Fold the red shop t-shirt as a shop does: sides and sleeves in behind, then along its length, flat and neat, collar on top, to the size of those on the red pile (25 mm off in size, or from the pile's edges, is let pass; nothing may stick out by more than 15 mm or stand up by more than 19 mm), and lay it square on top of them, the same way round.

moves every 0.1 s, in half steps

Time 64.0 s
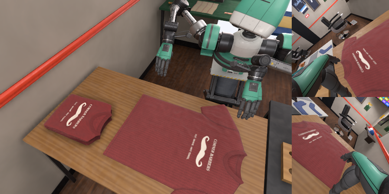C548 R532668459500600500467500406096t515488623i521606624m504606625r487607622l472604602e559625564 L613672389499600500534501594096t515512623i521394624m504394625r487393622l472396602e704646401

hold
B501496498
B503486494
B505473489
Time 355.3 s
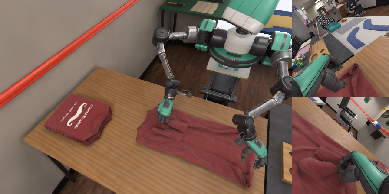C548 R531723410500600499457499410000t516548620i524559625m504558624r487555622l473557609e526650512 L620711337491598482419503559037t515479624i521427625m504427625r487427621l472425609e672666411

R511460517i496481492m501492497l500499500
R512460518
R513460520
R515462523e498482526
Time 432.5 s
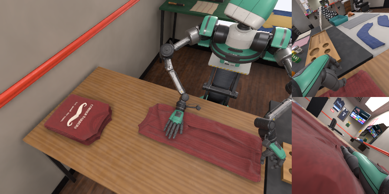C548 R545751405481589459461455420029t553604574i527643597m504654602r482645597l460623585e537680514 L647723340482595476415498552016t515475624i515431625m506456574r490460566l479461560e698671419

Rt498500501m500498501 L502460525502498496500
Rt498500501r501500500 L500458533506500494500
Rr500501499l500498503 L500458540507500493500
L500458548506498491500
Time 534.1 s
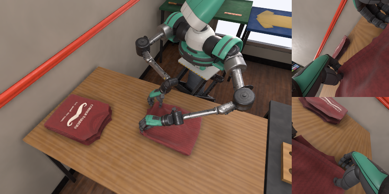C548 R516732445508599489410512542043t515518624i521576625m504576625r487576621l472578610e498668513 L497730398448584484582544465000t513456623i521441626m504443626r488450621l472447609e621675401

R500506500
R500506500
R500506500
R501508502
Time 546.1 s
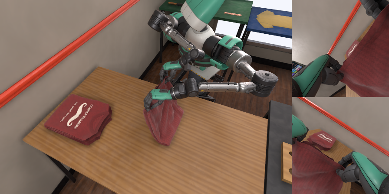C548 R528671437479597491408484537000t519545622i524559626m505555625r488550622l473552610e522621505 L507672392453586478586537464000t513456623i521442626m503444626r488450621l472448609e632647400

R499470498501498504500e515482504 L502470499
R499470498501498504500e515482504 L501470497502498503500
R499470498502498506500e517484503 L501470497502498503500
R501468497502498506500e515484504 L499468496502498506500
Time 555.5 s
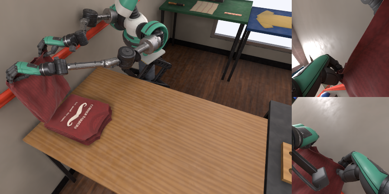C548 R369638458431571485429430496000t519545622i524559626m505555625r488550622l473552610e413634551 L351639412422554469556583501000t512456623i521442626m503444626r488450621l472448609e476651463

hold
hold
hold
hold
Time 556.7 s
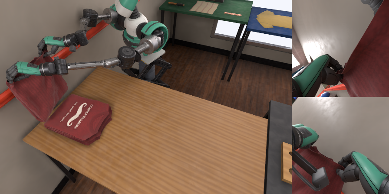C548 R369638458431571485429430496000t519545622i524559626m505555625r488550622l473552610e413634551 L351639412422554469556583501000t512456623i521442626m503444626r488450621l472448609e476651463

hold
R499502503 L495500503
R496508505 L490502507
R494510506 L485504510
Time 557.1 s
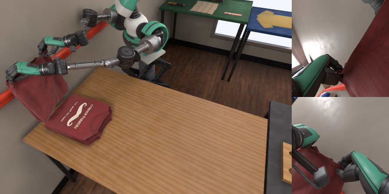C548 R369639459431571485429430496000t519545622i524559626m505555625r488550622l473552610e412634552 L350639412422554469556583501000t512456623i521442626m503444626r488450621l472448609e474651464

R494512506 L483504511
R496514505 L483504511
R498514504 L485508510
R499516503e489520502 L488510508
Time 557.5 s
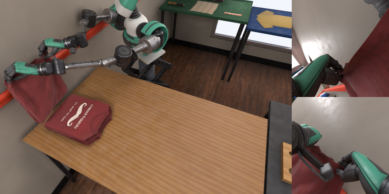C548 R368642460431571485429430496000t519545622i524559626m505555625r488550622l473552610e410636552 L347641414422554469556583501000t512456623i521442626m503444626r488450621l472448609e470652467

R501518502 L492512506
R501520502 L494512506
R501518502 L498516504
R501518502 L501516502
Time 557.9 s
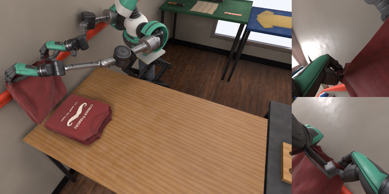C548 R368646460431571485429430496000t519545622i524559626m505555625r488550622l473552610e409639553 L345644415422554469556583501000t512456623i521442626m503444626r488450621l472448609e469653468

R501518502 L501518502
R501518502 L499518503
R498518501 L498520501
R498518501 L497520502
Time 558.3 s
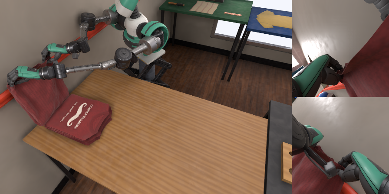C548 R368650460431571485429430496000t519545622i524559626m505555625r488550622l473552610e408641553 L346648415422554469556583501000t512456623i521442626m503444626r488450621l472448609e470656467

R497516502 L497522502
R497516502 L497520502
R495514503 L495516503
hold
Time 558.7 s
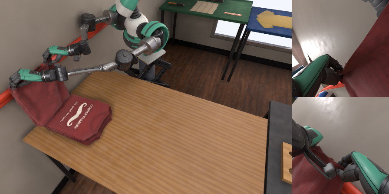C548 R369653459431570485429429496000t519545622i524559626m505555625r488550622l473552610e407642553 L346652415422554469556583502000t512456623i521442626m503444626r488450621l472448609e470659467

hold
L495500503
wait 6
R492498506 L493498504
R492494506498500501500 L493494504
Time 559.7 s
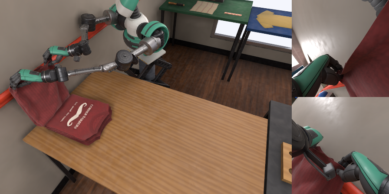C548 R369653459431571485429430496000t519545622i524559626m505555625r488550622l473552610e407643553 L346652415422554469556583502000t512456623i521442626m503444626r488450621l472448609e470659467

R492488506 L492492506499500498500
R490484507 L492492506
R490484507 L493492507
R488484508 L492490506
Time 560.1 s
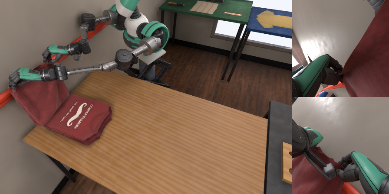C548 R369651459430570485430429496000t519545622i524559626m505555625r488550622l473552610e407642553 L346650415422554469557582501000t512456623i521442626m503444626r488450621l472448609e470657467

R488482508 L493490507
R488482508 L493490507
R489482509 L493490504501500497500
R491484508 L493490507
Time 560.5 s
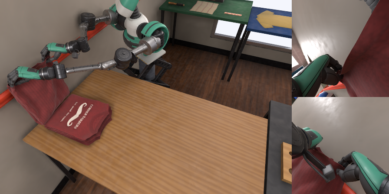C548 R368648460430570485429429496000t519545622i524559626m505555625r488550622l473552610e407640553 L345648415422555469557582501000t512456623i521442626m503444626r488450621l472448609e469656468

R491484508 L494492506
R491488508 L493494507
L494496506
hold
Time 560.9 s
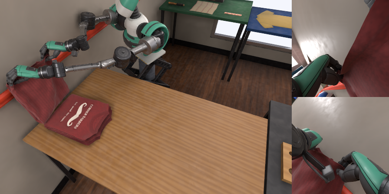C548 R368646460430570485430429496000t519545622i524559626m505555625r488550622l473552610e407640553 L345647416422555469557582502000t512456623i521442626m503444626r488450621l472448609e468654469

hold
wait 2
L494498506
L493500507
L491500511
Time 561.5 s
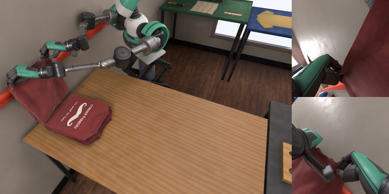C548 R368646460430570485430429496000t519545622i524559626m505555625r488550622l473552610e407640553 L344647416422555469557582502000t512456623i521442626m503444626r488450621l472448609e468654469

hold
R493498507499500498500
hold
L494498506
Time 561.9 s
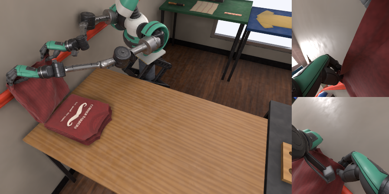C548 R368646460431570484429430496000t519545622i524559626m505555625r488550622l473552610e407640553 L344647416422555469557582502000t512456623i521442626m503444626r488450621l472448609e468654469

hold
hold
hold
hold
R491504508 L496504505
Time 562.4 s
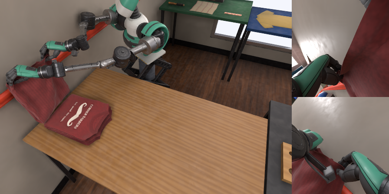C548 R368646460431570484429429496000t519545622i524559626m505555625r488550622l473552610e407640553 L344647416422555469557582502000t512456623i521442626m503444626r488450621l472448609e467654470

R492508510 L498510504498500501500
R492514510 L498514504
R489516509 L496514505
R489518509 L498514504
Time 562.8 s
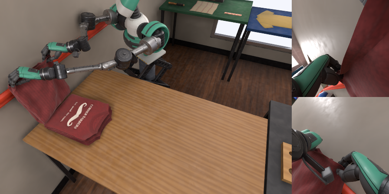C548 R369648460430570484429429496000t519545622i524559626m505555625r488550622l473552610e407640554 L345650416422554469557582501000t512456623i521442626m503444626r488450621l472448609e469657468

R488518508 L501514502
R490520507 L503514501
R493520504e502502496 L504514499
R498522501e505500497 L508514497
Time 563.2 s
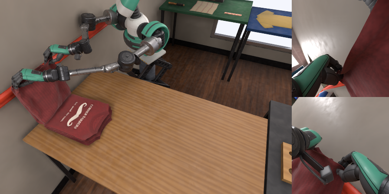C548 R370652460431570484429429496000t519545622i524559626m505555625r488550622l473552610e407642553 L348652415422554469557582501000t512456623i521442626m503444626r488450621l472448609e473659464

R501514502 L509512496
R504512499 L513510494
R507514496 L513514491
R510516493 L513514491
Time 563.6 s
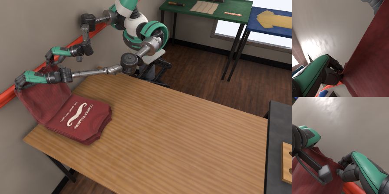C548 R371655459431571484429430497000t519545622i524559626m505555625r488550622l473552610e408642552 L351655414422555469557582501000t512456623i521442626m503444626r488450621l472448609e478660460

R517510493 L519510492
R524506493 L526504492
R524506493 L527504494
R520508494 L524506493
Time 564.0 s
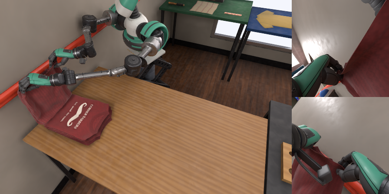C548 R376657458431570484429430497000t519545622i524559626m505555625r488550622l473552610e410644550 L356656412422554469557582501000t512456623i521442626m503444626r488450621l472448609e484661457

R517510493 L522508493
R519508492 L521506491
R520506494 L521506491
R523504495 L522504493
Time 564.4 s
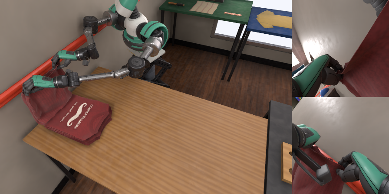C548 R380659456431570484429430497000t519545622i524559626m505555625r488550622l473552610e412645548 L360658410422555469557582501000t512456623i521442626m503444626r488450621l472448609e489662454

R522504493 L522502493
R520502494 L522502493e522498490
R518502495 L520502494e521498491
R516500495 L517502493e517500493
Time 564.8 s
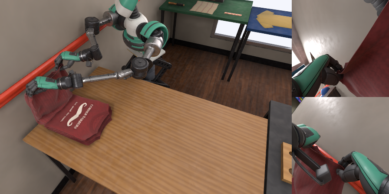C548 R384660455431570484429430497000t519545622i524559626m505555625r488550622l473552610e415645547 L365659409422554469557582501000t512456623i521442626m503444626r488450621l472448609e493662453

R516500495 L517502496
R514500496 L514500496
R514500496 L512498497
hold
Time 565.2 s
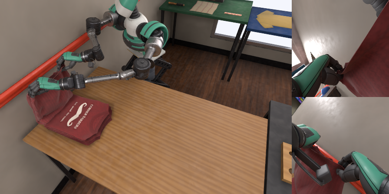C548 R386660454431571484429430497000t519545622i524559626m505555625r488550622l473552610e417646545 L367659408422554469557582501000t512456623i521442626m503444626r488450621l472448609e496662452

R503498501
L500500500
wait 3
L501498502
hold
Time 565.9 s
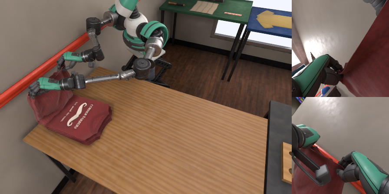C548 R386660454431571484429430497000t519545622i524559626m505555625r488550622l473552610e417646545 L367659408422555469557582501000t512456623i521442626m503444626r488450621l472448609e496662451

hold
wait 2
R502498499 L502496499
R502496499 L503494498
R503494498 L503490498
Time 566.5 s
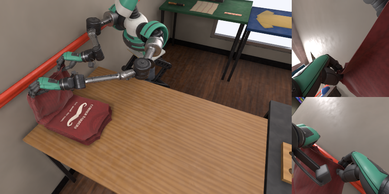C548 R386659453431571484429430497000t519545622i524559626m505555625r488550622l473552610e418646545 L368659407422555469557582501000t512456623i521442626m503444626r488450621l472448609e496662451

R503492498 L505488497
R503492498 L505488497
R503492498 L505488497
R503494498 L504488495
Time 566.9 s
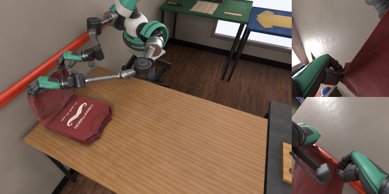C548 R387658453431571484429430497000t519545622i524559626m505555625r488550622l473552610e419645544 L369657406422555469557582501000t512456623i521442626m503444626r488450621l472448609e497661451

R502494496 L504490495
R501494497 L503492498
R502494499 L503492498
hold
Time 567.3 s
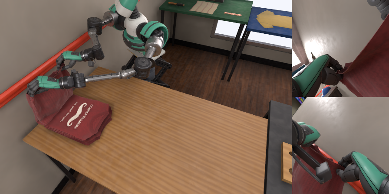C548 R387657452431571484429430497000t519545622i524559626m505555625r488550622l473552610e420645544 L369655405422555469557582501000t512456623i521442626m503444626r488450621l472448609e497660451

hold
L501498502
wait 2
B496505500
B490513500
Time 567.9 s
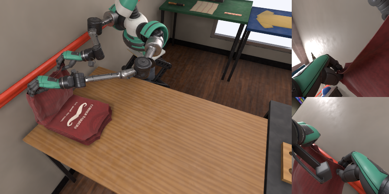C548 R387657452431571484429430497000t519545622i524559626m505555625r488550622l473552610e421645544 L369655405422555469557582501000t512456623i521442626m503444626r488450621l472448609e498660451

R506496498501500502500 B484519500
B484520500
R510496501 B488514500
hold
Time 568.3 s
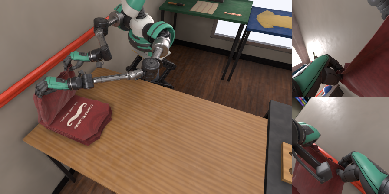C548 R399656449430570485430429496000t519545622i524559626m505555625r488550622l473552610e430645541 L381654403422554469556583501000t512456623i521442626m503444626r488450621l472448609e507660449

hold
hold
R496500501
hold
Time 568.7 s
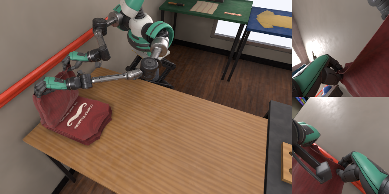C548 R396657450431571485429430497000t519545622i524559626m505555625r488550622l473552610e430645542 L378655404422555469557582501000t512456623i521442626m503444626r488450621l472448609e507660449

hold
hold
hold
hold
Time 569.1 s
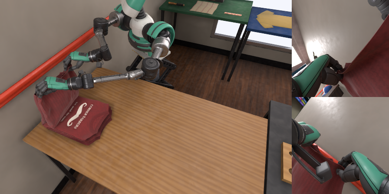C548 R397657450431570485429429496000t519545622i524559626m505555625r488550622l473552610e430645542 L379655403422554469557582501000t512456623i521442626m503444626r488450621l472448609e507660449

hold
hold
hold
hold
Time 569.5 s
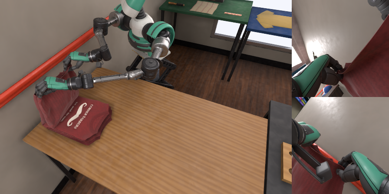C548 R397657450430570485429429496000t519545622i524559626m505555625r488550622l473552610e430645542 L379655403422554469557582501000t512456623i521442626m503444626r488450621l472448609e507660449

hold
hold
hold
hold
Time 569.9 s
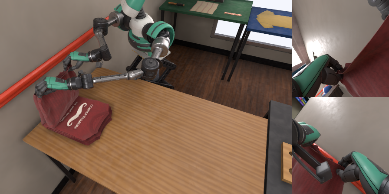C548 R397657450431570485429429496000t519545622i524559626m505555625r488550622l473552610e430645542 L379655403422555469557582501000t512456623i521442626m503444626r488450621l472448609e507660449

hold
hold
hold
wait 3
R500494500 L498494501
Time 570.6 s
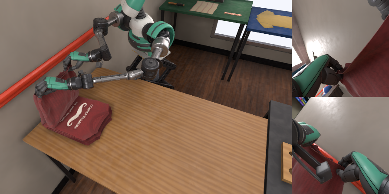C548 R397657450431570485429429496000t519545622i524559626m505555625r488550622l473552610e430645542 L379655403422555469557582501000t512456623i521442626m503444626r488450621l472448609e507660449

R498488501 L498488501
R499482503 L497482502
R498482504 L497480502
R497480502 L495480503
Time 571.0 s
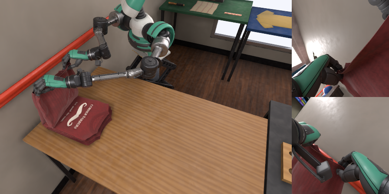C548 R397654450431570485429429496000t519545622i524559626m505555625r488550622l473552610e430644542 L378652404422554469557582501000t512456623i521442626m503444626r488450621l472448609e506658449

R495480503 L495480503
R495480503 L493480504
R493480504 L493480504
R493480504 L492482506
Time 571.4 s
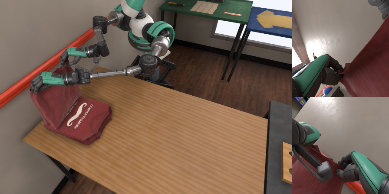C548 R395650451431570485429429496000t519545622i524559626m505555625r488550622l473552610e430642542 L377648404422554469557582501000t512456623i521442626m503444626r488450621l472448609e505655450

R493482504 L489486505
R491486504 L489490505
R491490504 L487494506501500502500
R489492505 L487496506
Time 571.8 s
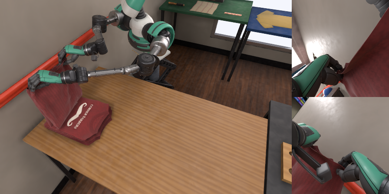C548 R393647451431570485429429496000t519545622i524559626m505555625r488550622l473552610e429641543 L374646405422554469557582501000t512456623i521442626m503444626r488450621l472448609e502654451

R489494505 L486496507
R487494506 L486494507
R486494507 L484494508501500502500
R484494508502502499500 L481496510501500504500
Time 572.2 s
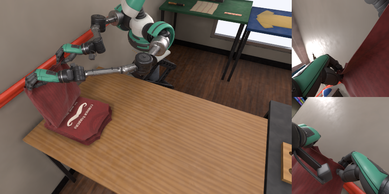C548 R390646453431570485429429496000t519545622i524559626m505555625r488550622l473552610e427640544 L371645407421554470556583502000t512456623i521442626m503444626r488450621l472448609e499654452

R484494508 L479498509
R481494508502502499500 L479496509501500504500
R479496509 L479496509
R479496509503502501500 L478498510502500503500
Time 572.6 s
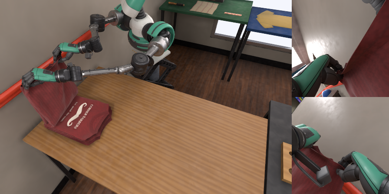C548 R386646454431571487429430497000t519545622i524559626m505555625r488550622l473552610e425640545 L366645408420552470554584502000t512456623i521442626m503444626r488450621l472448609e494656455

R479496509 L478496510502500503500
R479496509502502499500 L479496509501500504500
R479496509502502499500 L479498509501498504500
R478496507503502498500 L478498510501498504500
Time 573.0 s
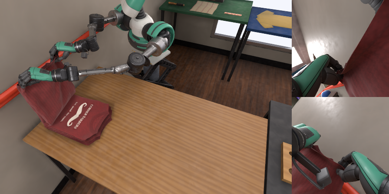C548 R382645456431572489428431496000t519545622i524559626m505555625r488550622l473552610e424640546 L361645410419550470552586503000t512456623i521442626m503444626r488450621l472448609e488658458

R479498509 L478496510501500504500
R479498509503502501500 L478498510501500504500
R479498509503502501500 L479500509502500503500
R481498508502502499500 L482498509502500503500
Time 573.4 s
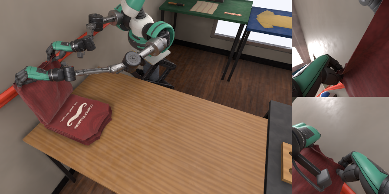C548 R377645457432572491428431496000t519545622i524559626m505555625r488550622l473552610e422640547 L357645412417548471549587504000t512456623i521442626m503444626r488450621l472448609e482659463

R483498507502502499500 L484498508501500504500
R486498507e498490501 L484498508501500504500
R487498506503502501500e501492502 L486500507
R492498506 L492498506
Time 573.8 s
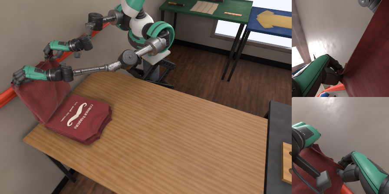C548 R374645459432573493427431496000t519545622i524559626m505555625r488550622l473552610e422639548 L353645413416547471548588505000t512456623i521442626m503444626r488450621l472448609e476659468

R498500501500500500500
hold
hold
R501498502
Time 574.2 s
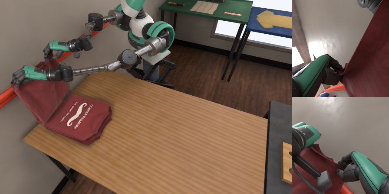C548 R374645458432573493427431496000t519545622i524559626m505555625r488550622l473552610e422639548 L353645413416547471548588505000t512456623i521442626m503444626r488450621l472448609e476658469

hold
L502498499
L505498497
L506496498
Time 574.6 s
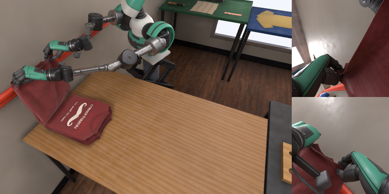C548 R374645459432573493427431496000t519545622i524559626m505555625r488550622l473552610e422639548 L354644413416547471548588505000t512456623i521442626m503444626r488450621l472448609e476658469

hold
L502498499
hold
hold
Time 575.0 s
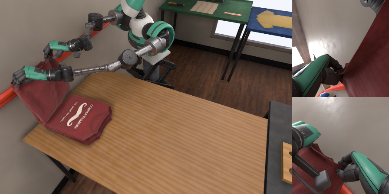C548 R374645459432573493427431496000t519545622i524559626m505555625r488550622l473552610e422639548 L354644413416547471548588505000t512456623i521442626m503444626r488450621l472448609e476658468

hold
hold
hold
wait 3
B502497500
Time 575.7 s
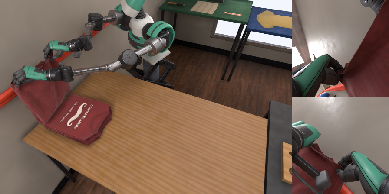C548 R374645459432573493427431496000t519545622i524559626m505555625r488550622l473552610e422639548 L354644413416547471548588505000t512456623i521442626m503444626r488450621l472448609e476658468

B506489500
B511481500
L492502506500500500500 B510481500
hold
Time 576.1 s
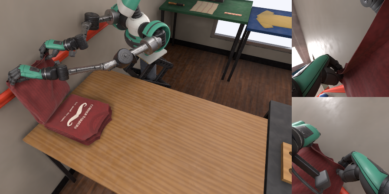C548 R365645462432573493427432496000t519545622i524559626m505555625r488550622l473552610e415639551 L346645416417547471548588505000t512456623i521442626m503444626r488450621l472448609e470658471

hold
hold
hold
hold
